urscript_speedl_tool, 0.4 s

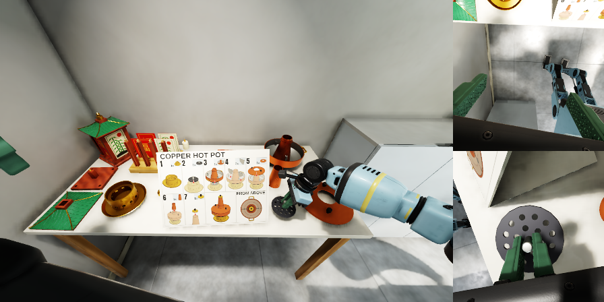R 240 551 354, -27 96 4, 12 0 99, 12. L -356 145 166, 0 100 0, 98 0 -20, 110. Base. Camera 610, 0 62 79, 100 0 0

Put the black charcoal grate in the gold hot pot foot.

speedl(in_tool([0.044, -0.003, -0.183, -0.02, -0.01, 0.11]), a=5) # right
rq_move(254) # right
speedl(in_tool([0.000, 0.000, 0.000, 0.00, 0.00, 0.00]), a=5) # left
rq_move(0) # left
set_base([0.000, 0.000, 0.000])
